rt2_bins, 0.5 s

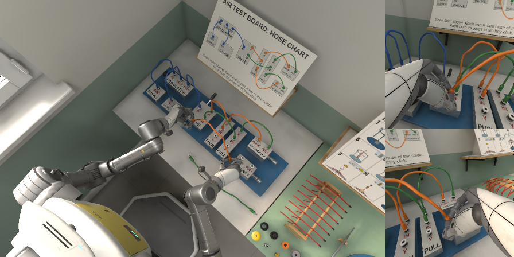R 561 -131 853, 53 39 -75, 69 -72 12, 0, tips 18 43 122, 18 67 124, 7 48 68, -11 47 60. L 607 108 849, 34 -58 -74, -91 -41 -9, 0, tips 18 -42 122, 19 -65 123, 7 -48 68, -12 -47 60. Base. Camera 329 -218 2036, 20 24 -95, 61 -79 -7

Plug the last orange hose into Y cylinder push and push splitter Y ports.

0 151 103 131 175 110 96 255 128 129 127 128 127 127 128 128 128 128 128 128 139 60 119 83 126 149 255 128 130 130 128 126 129 128 128 128 128 128 128 128 128 128
